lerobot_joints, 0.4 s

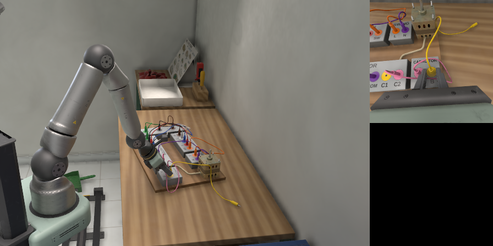R joints 3 29 -7 136 27 -24 -6, 502 -128 934, 54 -32 -78, -51 -86 0, 23. Torso joints 579. Base. Camera -536 -977 1805, 72 54 -43, 62 -79 5
{"j1.pos": 2.8, "j2.pos": 28.7, "j3.pos": -7.3, "j4.pos": 136.2, "j5.pos": 26.8, "j6.pos": -23.6, "j7.pos": -5.8, "grip.pos": 21, "t1.pos": 578.7, "forward.pos": 0.0, "left.pos": 0.0, "turn_left.pos": 0.0}

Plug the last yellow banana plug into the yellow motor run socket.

{"j1.pos": 0.3, "j2.pos": 24.7, "j3.pos": -9.4, "j4.pos": 137.9, "j5.pos": 29.3, "j6.pos": -21.4, "j7.pos": -8.0, "grip.pos": 21, "t1.pos": 578.6, "forward.pos": 0.0, "left.pos": 0.0, "turn_left.pos": 0.0}
